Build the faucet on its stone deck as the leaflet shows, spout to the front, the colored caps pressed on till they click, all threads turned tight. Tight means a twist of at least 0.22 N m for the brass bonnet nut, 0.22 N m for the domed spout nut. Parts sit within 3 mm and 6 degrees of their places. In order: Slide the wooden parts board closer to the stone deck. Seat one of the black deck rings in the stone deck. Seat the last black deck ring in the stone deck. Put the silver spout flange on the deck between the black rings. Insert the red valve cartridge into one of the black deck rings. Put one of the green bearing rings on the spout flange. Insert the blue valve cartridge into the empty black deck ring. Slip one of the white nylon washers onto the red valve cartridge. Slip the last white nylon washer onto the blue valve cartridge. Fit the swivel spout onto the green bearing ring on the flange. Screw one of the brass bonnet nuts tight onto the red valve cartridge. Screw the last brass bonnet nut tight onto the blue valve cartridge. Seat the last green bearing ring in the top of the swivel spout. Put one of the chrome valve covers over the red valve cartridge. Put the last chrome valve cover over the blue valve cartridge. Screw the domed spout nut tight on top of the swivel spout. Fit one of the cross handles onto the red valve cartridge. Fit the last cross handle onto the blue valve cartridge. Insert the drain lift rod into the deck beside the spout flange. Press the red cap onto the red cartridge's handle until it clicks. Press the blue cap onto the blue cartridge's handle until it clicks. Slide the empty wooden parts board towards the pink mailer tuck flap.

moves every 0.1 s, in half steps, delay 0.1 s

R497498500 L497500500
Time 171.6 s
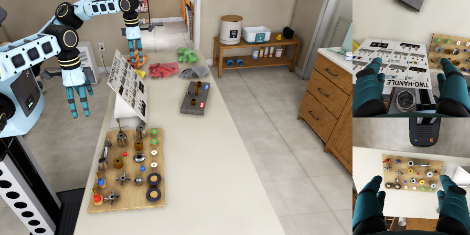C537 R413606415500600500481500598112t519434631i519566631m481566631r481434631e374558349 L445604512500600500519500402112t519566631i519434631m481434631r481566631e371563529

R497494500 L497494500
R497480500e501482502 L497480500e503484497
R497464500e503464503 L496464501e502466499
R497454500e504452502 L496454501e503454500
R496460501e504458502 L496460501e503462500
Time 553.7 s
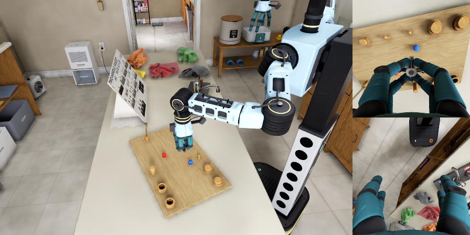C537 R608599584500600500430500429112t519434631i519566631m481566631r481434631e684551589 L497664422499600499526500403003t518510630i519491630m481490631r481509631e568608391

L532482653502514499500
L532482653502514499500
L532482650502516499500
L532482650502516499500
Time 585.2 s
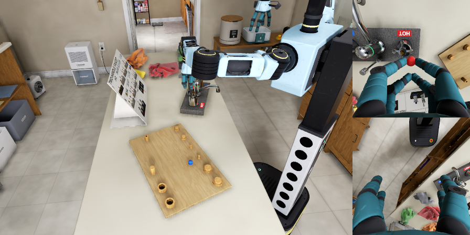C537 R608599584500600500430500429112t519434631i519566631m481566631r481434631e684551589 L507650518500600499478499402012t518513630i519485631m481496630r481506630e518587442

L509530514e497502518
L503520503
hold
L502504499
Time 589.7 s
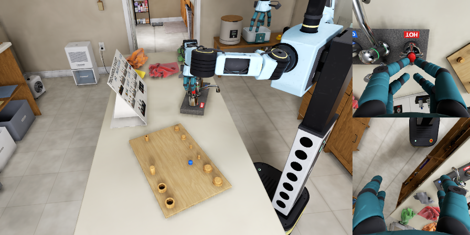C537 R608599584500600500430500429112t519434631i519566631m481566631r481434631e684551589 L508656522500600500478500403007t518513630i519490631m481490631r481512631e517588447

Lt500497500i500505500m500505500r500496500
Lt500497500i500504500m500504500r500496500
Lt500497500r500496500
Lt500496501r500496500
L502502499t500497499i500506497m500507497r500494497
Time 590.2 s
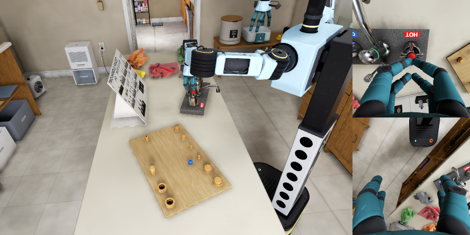C537 R608599584500600500430500429112t519434631i519566631m481566631r481434631e684551589 L508656522500600500478500403000t518509631i519495631m481494631r481508631e517588447

L502508499t500492496i500515492m500516492r500486493
L502514499t500491495i500516492m500517492r500484492
L502516499t500498499i500506498m500506498r500494498
L502518496i500504499m500505498r500495498
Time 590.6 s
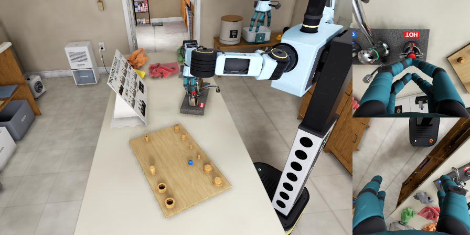C537 R608599584500600500430500429112t519434631i519566631m481566631r481434631e684551589 L508656522500600500478500403000t518507630i519496630m481495631r481506631e517588447

L502522496r500495498
L500524494t500498499i500503499r500495498
Lt500495498i500508497m500510495r500491496
hold
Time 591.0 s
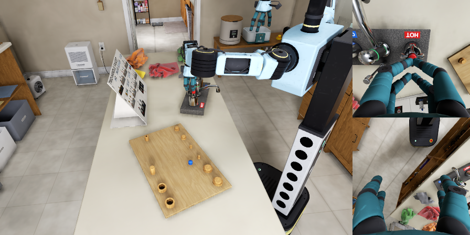C537 R608599584500600500430500429112t519434631i519566631m481566631r481434631e684551589 L508657522500600501478501403000t518509631i519497630m481495632r481507631e517589447

L500520494
hold
Lt500494498i500508498m500510496
hold
L500512494
L500504494
L500496494
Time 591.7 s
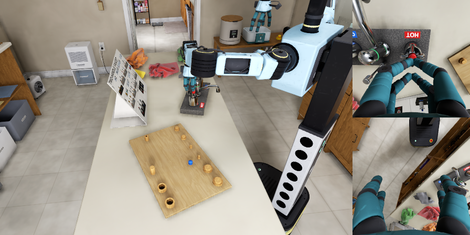C537 R608599585500600500430500429112t519434631i519566631m481566631r481434631e684551589 L508657522501600500478501403000t518509631i519497629m481495632r481507631e517589447

L500492494
L500490494t500498499i500502499m500504497r500496498
L502492496t500506500i500491500m500493499r500506499
Lt500511501i500484501m500485500r500513500
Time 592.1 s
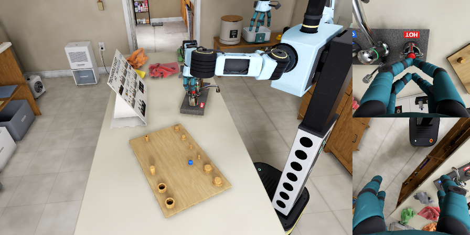C537 R608599584500600500430500429112t519434631i519566631m481566631r481434631e684551589 L508656522501600500478500403000t518509631i519497631m481495632r481507631e517589447

Lt500511501i500484501m500485500
Lm500489500
hold
Lr500502500
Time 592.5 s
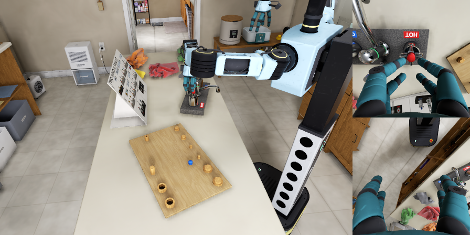C537 R608599584500600500430500429112t519434631i519566631m481566631r481434631e684551589 L508656522500600500478500403022t518520631i519482632m481481631r481519631e517588446

L502500499
L502508499
L502518499
L502524499
L502526499e500500506
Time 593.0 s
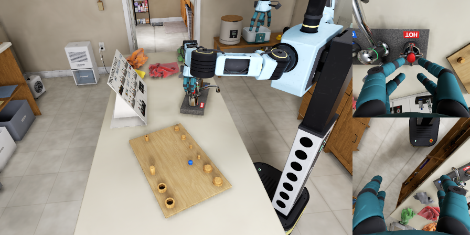C537 R608599584500600500430500429112t519434631i519566631m481566631r481434631e684551589 L508657522500600500478500403025t518521631i519479632m481479631r481520631e517589446

Le500496506
L502510499
hold
Lt500494500i500506500m500505500r500495500
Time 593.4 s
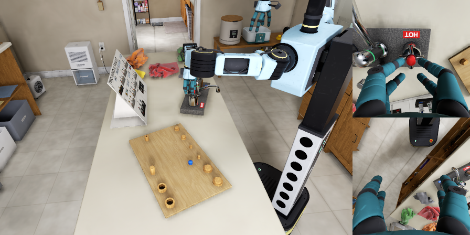C537 R608599584500600500430500429112t519434631i519566631m481566631r481434631e684551589 L508660522500600500478500403025t518521631i519479632m481479631r481520631e517589447

hold
Lt500494500i500506500r500495500
Lt500494500i500507500m500505500r500495500
Lt500499499i500501499m500505500r500495500
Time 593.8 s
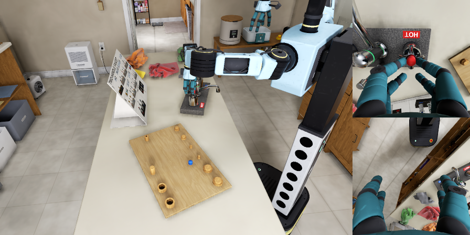C537 R608599584500600500430500429112t519434631i519566631m481566631r481434631e684551589 L508660522500600500478500403016t518516632i519484632m481483631r481516631e517589447

Li500501499r500495500
Lm500505500r500495500
Lm500505500r500495500
Lm500505500r500495500
